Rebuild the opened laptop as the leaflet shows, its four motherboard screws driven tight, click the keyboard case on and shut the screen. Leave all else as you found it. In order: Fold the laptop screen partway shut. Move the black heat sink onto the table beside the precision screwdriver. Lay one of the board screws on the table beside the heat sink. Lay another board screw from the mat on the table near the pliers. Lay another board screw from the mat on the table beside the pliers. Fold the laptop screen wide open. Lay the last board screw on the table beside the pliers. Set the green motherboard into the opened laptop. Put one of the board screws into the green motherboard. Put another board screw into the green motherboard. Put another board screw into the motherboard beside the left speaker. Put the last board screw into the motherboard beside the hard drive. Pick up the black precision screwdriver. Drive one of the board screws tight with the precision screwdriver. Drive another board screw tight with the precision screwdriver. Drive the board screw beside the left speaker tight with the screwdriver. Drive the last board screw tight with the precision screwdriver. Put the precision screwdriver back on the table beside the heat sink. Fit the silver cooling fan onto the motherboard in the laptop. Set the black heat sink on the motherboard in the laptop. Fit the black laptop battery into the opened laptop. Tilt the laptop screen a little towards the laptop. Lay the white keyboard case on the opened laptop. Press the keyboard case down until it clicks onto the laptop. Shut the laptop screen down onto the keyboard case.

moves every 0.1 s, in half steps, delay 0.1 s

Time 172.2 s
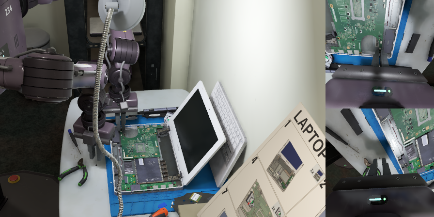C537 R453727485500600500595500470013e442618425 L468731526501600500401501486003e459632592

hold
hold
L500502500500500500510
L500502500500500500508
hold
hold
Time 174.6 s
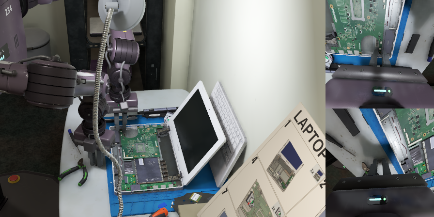C537 R453734486500600500595500470013e443622427 L468731525501600500401501486011e459632592

R500500502502500500497
R500500502502500500496
hold
R500502502498500498497
hold
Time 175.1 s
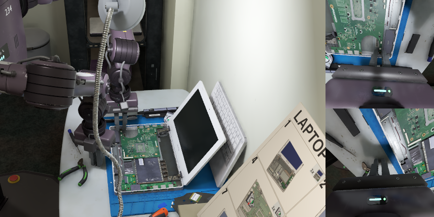C537 R453733486500600501595500470003e442622426 L469731525501600500401501486011e459632592

R498502502500500500497
hold
hold
hold
hold
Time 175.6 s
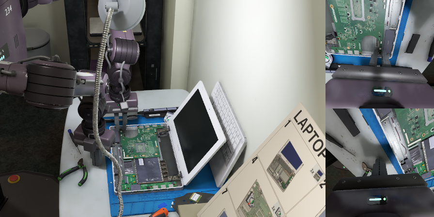C537 R453733486500600500595500470000e442622426 L469731526501600500401501486011e459632592

R500494500 L498494502
R500486500 L498484502
R498476502 L500472502
R498468504502500500500 L500462502
R500468506508500498500e490474478 L498458500496502502500
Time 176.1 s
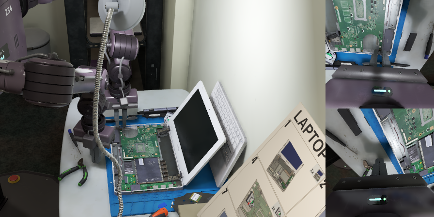C537 R452729486500600501595500470000e442620425 L469726526501600500401501486011e459630593

R500472508516500494500 L496462498492502502500
R500476512524498492500 L494470494484502502500
R500480516530498491500 L492478492476504502500
R500478518532500491500 L490482490470506501500e459490555
R500476520534500489500 L488480488466508501500e451496557
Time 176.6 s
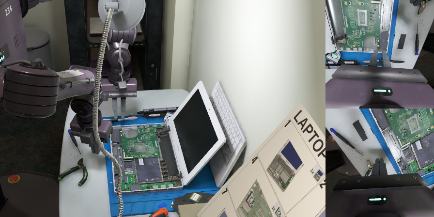C537 R453722488506597522596500471000e437617413 L467716524500599485401498489011e454627601

R500476520536498489500 L486478486464508503500e443504561
R500476518536498489500 L486480486464508503500e443502555
R500476516536500489500 L488480486464508503500
R500474516536500491500e447520445 L486478486464508503500
R502472516534498491500e451516453 L488476488462508501500
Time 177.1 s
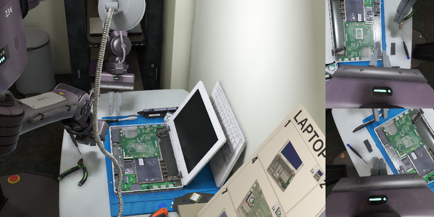C537 R453714493515583553596501471000e424623394 L464710519495588453400494499011e439628616

R500474518534498489500 L488476490462508503500
R498474518536500489500 L486476490464508503500
R500472514536500489500 L486476488464508503500
R500472514536498489500 L486476488464508503500
R500472516536498489500e466520481 L488476490464508503500
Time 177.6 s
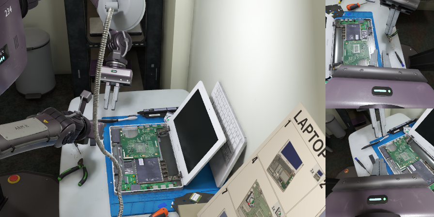C537 R452705498522556580596501473000e409632382 L460702515488564424401493510011e425628624

R500472514536500489500 L488476492464508503500
R500472514534500491500 L488474492464508503500
R500472512534498491500 L488474492464508503500
R498470512536498489500 L488474492464506503500
R498470512536500489500 L488474492464506501500
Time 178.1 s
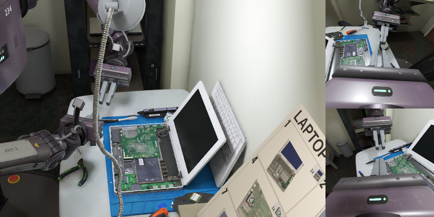C537 R452696501525523594597500474000e403639380 L456694512481534408402496519011e422629625

R498470512536500489500 L488474492464508501500
R500474510532498491500 L486478488470508503500
R500478508528498493500 L488486484478504504500
R498484506520500494500 L490492480484502502500
R498492504512500496500e502508504 L492498480
